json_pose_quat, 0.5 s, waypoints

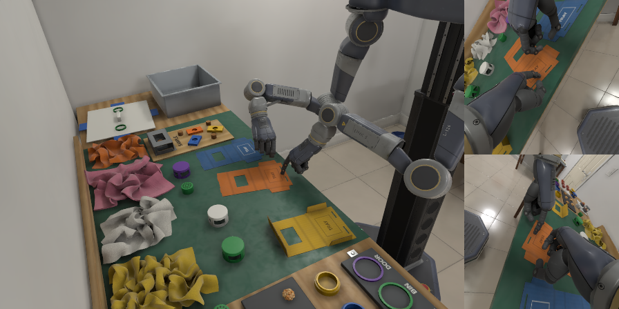R 429 -220 857, 2 7 -100, 23 97 7, 13, tips 18 27 106, 17 67 108, 6 44 74, -10 40 66, -21 39 60. L 366 -91 839, -18 8 -98, -87 46 20, 0, tips 33 -78 95, 30 -119 117, 5 -40 64, -10 -37 59, -22 -38 54. Base. Camera 911 634 1523, -31 -77 -56, -91 41 -6
{"right": {"position": [0.429, -0.220, 0.857], "rotation": [0.004, 0.116, 0.993, 0.036], "gripper": 0.013, "thumb": [0.018, 0.027, 0.106], "index": [0.017, 0.067, 0.108], "middle": [0.006, 0.044, 0.074], "ring": [-0.010, 0.040, 0.066], "little": [-0.021, 0.039, 0.060]}, "left": {"position": [0.366, -0.091, 0.839], "rotation": [0.055, 0.513, -0.853, -0.081], "gripper": 0.000, "thumb": [0.033, -0.078, 0.095], "index": [0.030, -0.119, 0.117], "middle": [0.005, -0.040, 0.064], "ring": [-0.010, -0.037, 0.059], "little": [-0.022, -0.038, 0.054]}, "base": [0.000, 0.000, 0.000]}

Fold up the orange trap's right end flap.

{"right": {"position": [0.428, -0.219, 0.857], "rotation": [0.004, 0.115, 0.993, 0.037], "thumb": [0.018, 0.028, 0.106], "middle": [0.006, 0.044, 0.075]}, "left": {"position": [0.364, -0.089, 0.854], "rotation": [0.060, 0.512, -0.851, -0.097], "index": [0.028, -0.103, 0.124], "middle": [0.005, -0.041, 0.064], "ring": [-0.010, -0.038, 0.059]}}
